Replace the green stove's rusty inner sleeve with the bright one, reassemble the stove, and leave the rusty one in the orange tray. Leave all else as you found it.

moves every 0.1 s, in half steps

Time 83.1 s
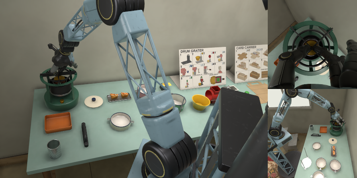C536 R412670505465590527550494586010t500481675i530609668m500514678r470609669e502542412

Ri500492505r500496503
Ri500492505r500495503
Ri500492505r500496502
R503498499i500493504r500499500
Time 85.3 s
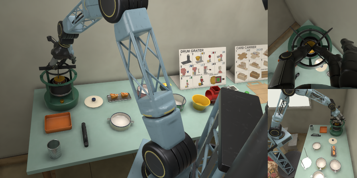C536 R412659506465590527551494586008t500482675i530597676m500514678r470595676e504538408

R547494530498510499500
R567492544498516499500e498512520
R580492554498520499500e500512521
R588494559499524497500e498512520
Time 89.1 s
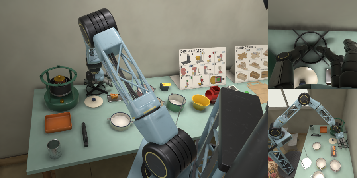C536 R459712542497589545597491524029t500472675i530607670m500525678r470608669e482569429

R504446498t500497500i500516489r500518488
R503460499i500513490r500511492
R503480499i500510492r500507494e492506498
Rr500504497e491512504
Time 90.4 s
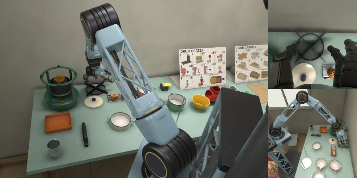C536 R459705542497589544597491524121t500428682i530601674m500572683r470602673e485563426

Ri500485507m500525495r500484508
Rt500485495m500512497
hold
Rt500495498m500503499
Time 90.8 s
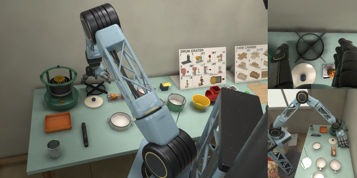C536 R459705542497589545597491524152t500408677i530591678m500590678r470591678e485563426

R503490499498498499500t500502499i500496501m500496500r500496500
R502472501497496498500t500507500i500492501m500493500r500493500
R503446502496492495500t500510499i500489500m500490499r500491499
R503426502494488494500t500510499i500489499m500490499r500490499
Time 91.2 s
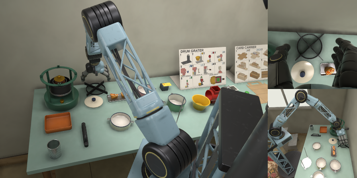C536 R459697542497591542595490528140t500416677i530580679m500580678r470581678e487561425

R501414503492486493500t500509499i500490499m500490499r500490499
R501412503491486492500t500507500i500491500m500490500r500490500
R497412501491484492500t500507500i500490500m500490500r500490500
R497412498491484492500t500507499i500489500m500489500r500489500
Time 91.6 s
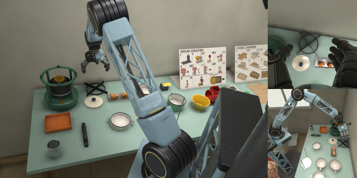C536 R459679542498593537591487539119t500425676i530568678m500568678r470568678e492554421

R491412495491482492500t500507499i500489500m500489500r500489500
R484414491491482492500t500508499i500489500m500489500r500489500
R475422483489482491500t500508500i500490500m500494500r500494500
R465430473489480491500t500509500i500495500m500495500r500494500
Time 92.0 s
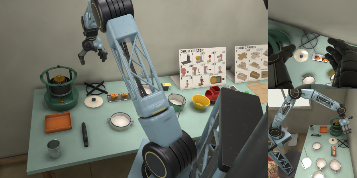C536 R455662540499595530584485551099t500434676i530555678m500557678r470557678e495549418

R451444462489480491500t500510500i500496500m500496500r500495500
R442458452491480492500t500510500m500496500
R435468448490482494500t500502500i500496500m500497500r500497500
R436476447490482494500i500499500m500499500
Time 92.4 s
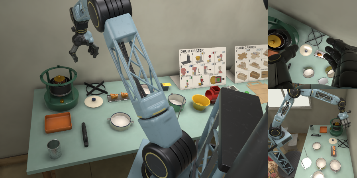C536 R442654530500597523576485564087t500442676i530552678m500553678r470553678e494547414

R436484447490482494500t500501500
R435490446490482494500t500501500m500499500
R433494445489482496500t500508500i500497500m500496500r500496500
R433496445490480497500t500501500i500501500m500500501r500500501
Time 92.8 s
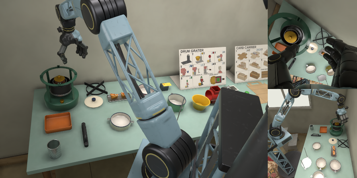C536 R428652519501599517566487574083t500445676i530551678m500551678r470551678e489548411

R435502446490480497500t500502500i500499500m500499500r500500501
R433508445489480496500i500502500m500502500r500502500
R438524448487480495500i500501500
R446538454487476495500m500501500
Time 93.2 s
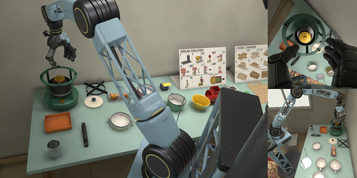C536 R415654509503600509554491584084t500445676i530552678m500552678r470552678e484551411

R462548466489480498500
R480548483493488500500
R496536495
hold
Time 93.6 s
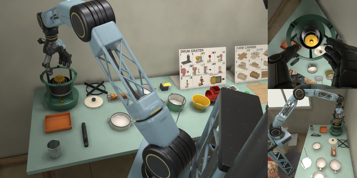C536 R410663506503600505547494588084t500445676i530552678m500552678r470552678e480556413

hold
hold
hold
R504510498t500504500i500496500m500497500r500496500
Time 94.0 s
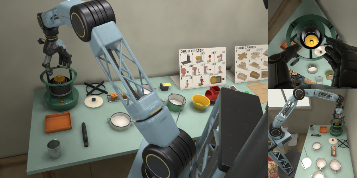C536 R410663506502600505547494588084t500445676i530552678m500552678r470552678e481556413

R504518498t500505500i500495500m500495500r500495500
R504524498t500505500i500495500m500495500r500495500
R503524499t500505500i500495500m500495500r500495500
R504524498t500505500i500495500m500495500r500495500
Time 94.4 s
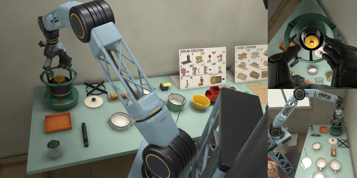C536 R411667505502600505548494588073t500450676i530546678m500546678r470546678e480557414

R504524498t500505500i500495500m500495500r500495500
R503522499t500505500i500495500m500495500r500495500e484530519
R503520499t500505500i500495500m500495500r500495500
R503518499t500505500i500495500m500495500r500495500
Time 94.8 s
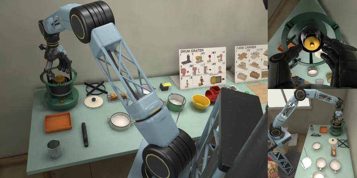C536 R411672505503600505547494588062t500456676i530540678m500541678r470541678e480558415

R503518499t500505500i500495500m500495500r500495500
R501518498t500505500i500495500m500495500r500495500
R503516499t500505500i500495500m500495500r500495500
R504510498t500505500i500495500m500495500r500495500
